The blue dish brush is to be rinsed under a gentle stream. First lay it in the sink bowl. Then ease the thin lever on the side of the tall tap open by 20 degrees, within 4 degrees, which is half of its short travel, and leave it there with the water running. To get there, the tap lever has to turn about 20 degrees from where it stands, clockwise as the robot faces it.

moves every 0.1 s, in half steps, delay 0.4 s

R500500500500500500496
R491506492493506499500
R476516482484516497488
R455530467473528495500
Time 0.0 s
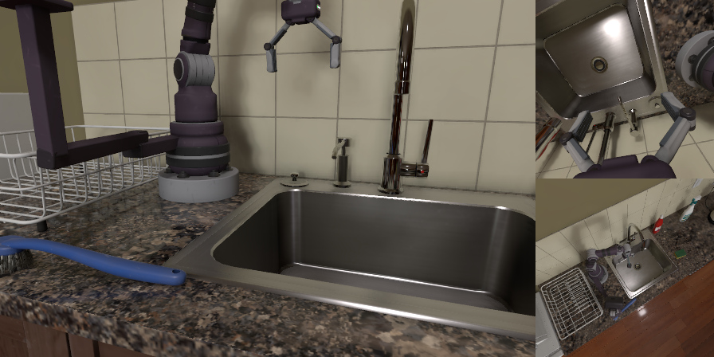C514 R514489397506600503408504540092e473441424

R435542453463538495487
R421550441456546494500
R409556434450552494488
R405560430451556495500
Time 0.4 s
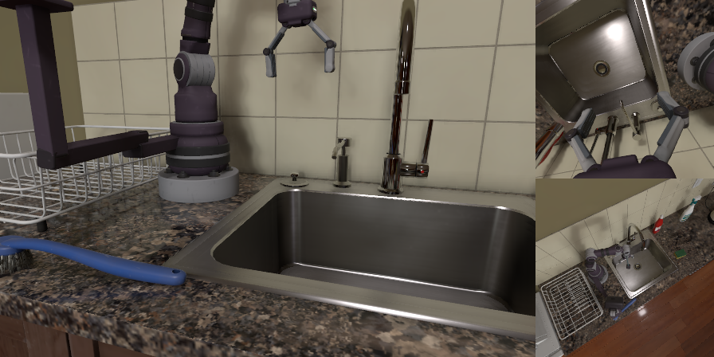C514 R512491395507600498411507544081e473441425

R402560430453558497491
R402562430459560496500
R405562430463558497492
R405562430469558497500
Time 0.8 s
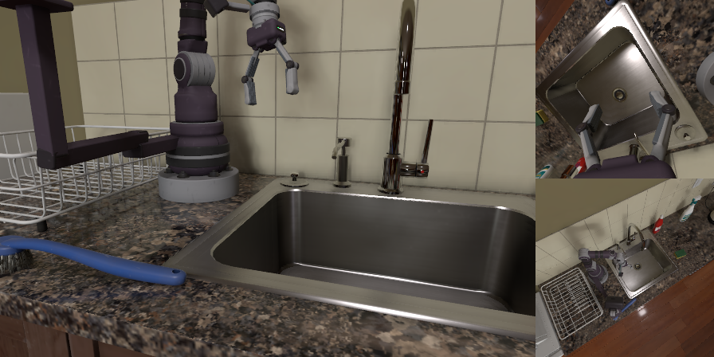C514 R499500385507596472426524563066e466439431

R406562431474558496494
R406562431480558496500
R408564432484558497496
R412562433490554497500
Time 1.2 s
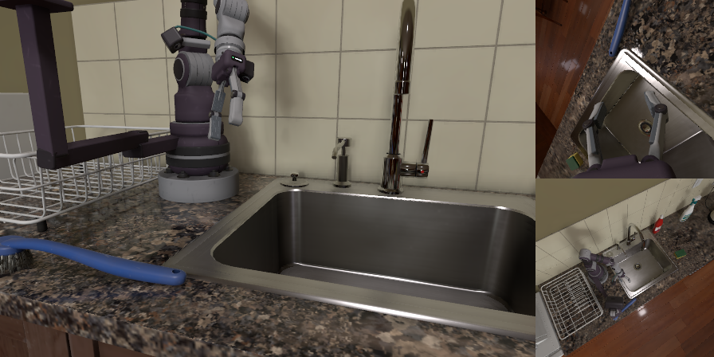C514 R483510373495587450450541576054e467439430

R418558439493550496500
R431550449497544495500
R444542458498536496500
R462528470500526497500
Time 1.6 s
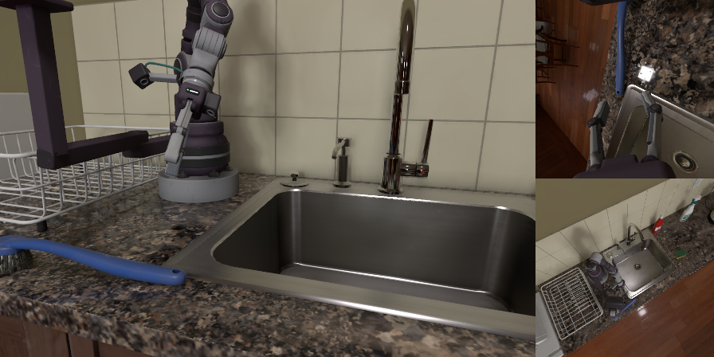C514 R468521362479581445478551583047e473443417

R480516483
hold
hold
hold
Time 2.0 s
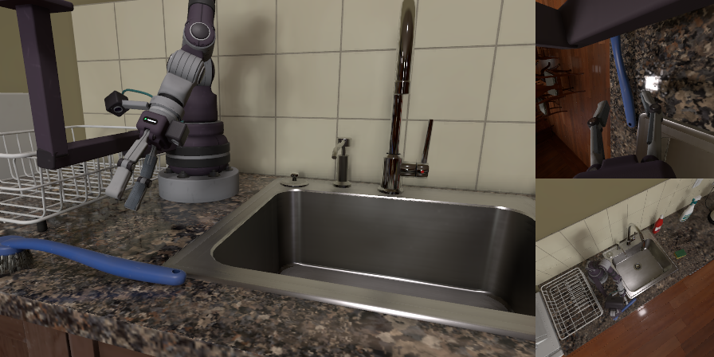C514 R456529353468581450499553585047e475451405

R495514493500500500497
R490528487500500500493
R485542477
R482548474500498500488
R484548473
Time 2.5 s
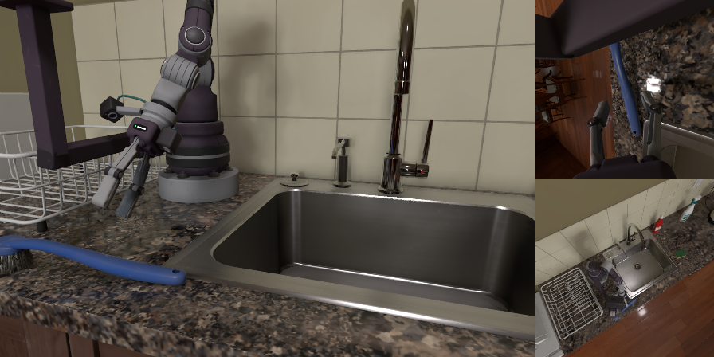C514 R455530352466581451503553585047e475453402

R484544476500498500491
R487534481
R489526485
hold
